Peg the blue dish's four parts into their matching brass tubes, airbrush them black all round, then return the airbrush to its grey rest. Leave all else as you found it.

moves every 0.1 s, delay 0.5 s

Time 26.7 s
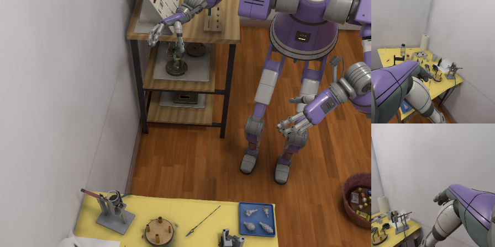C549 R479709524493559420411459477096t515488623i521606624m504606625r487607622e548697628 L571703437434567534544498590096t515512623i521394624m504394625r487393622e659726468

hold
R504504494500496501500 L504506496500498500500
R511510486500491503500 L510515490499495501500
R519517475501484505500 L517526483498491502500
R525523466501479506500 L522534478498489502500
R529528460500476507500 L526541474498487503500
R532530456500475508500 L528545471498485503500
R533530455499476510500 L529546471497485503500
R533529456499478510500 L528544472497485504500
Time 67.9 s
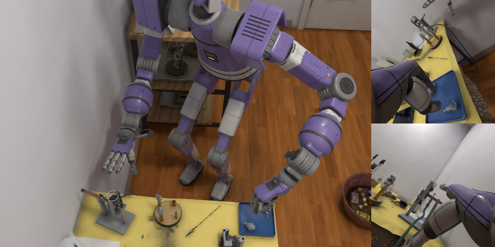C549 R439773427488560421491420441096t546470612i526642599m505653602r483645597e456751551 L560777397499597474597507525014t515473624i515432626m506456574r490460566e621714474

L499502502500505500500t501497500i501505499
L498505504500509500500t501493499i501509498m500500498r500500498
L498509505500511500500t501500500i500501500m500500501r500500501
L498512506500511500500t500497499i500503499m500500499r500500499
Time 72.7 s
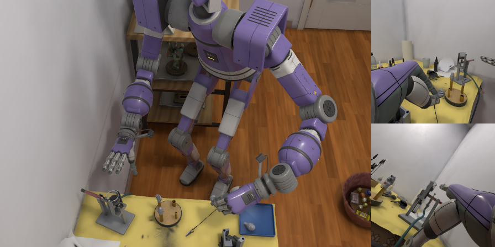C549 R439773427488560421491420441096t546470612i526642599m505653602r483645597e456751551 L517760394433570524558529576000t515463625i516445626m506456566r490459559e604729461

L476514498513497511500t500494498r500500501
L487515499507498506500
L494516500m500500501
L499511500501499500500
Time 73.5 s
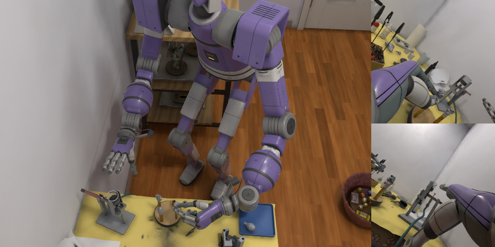C549 R439773427488560421491420441096t546470612i526642599m505653602r483645597e456751551 L490766391408518536537505593000t514463625i516445626m506456567r490459559e576745461

L501501500500500499500
L502502501501500497500
L502502501501500496500
L502502501501500496500
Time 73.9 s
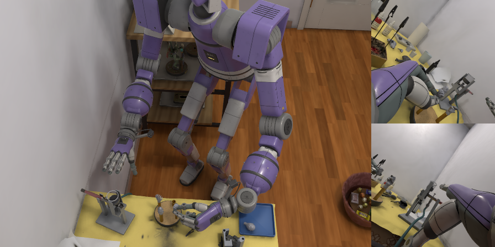C549 R439773427488560421491420441096t546470612i526642599m505653602r483645597e456751551 L490769391408517535536504593000t514463625i516445626m506456567r490459560e574746461

L501502501501500497500
hold
hold
hold
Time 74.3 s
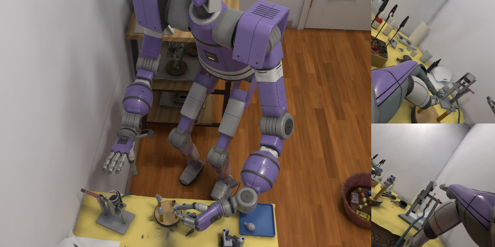C549 R439773427488560421491420441096t546470612i526642599m505653602r483645597e456751551 L490769391408520535536503593000t514463625i516445626m506456567r490459560e575745461

hold
hold
L500502500
L500503500
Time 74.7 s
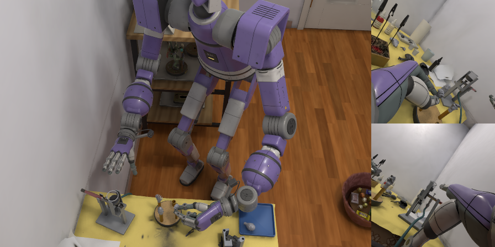C549 R439773427488560421491420441096t546470612i526642599m505653602r483645597e456751551 L490770392409522535536501593000t514463625i516445626m506456567r490459560e577745461

L500504500
L500504500
L500505500
L500505500
L500504500
L500504500
L500504500
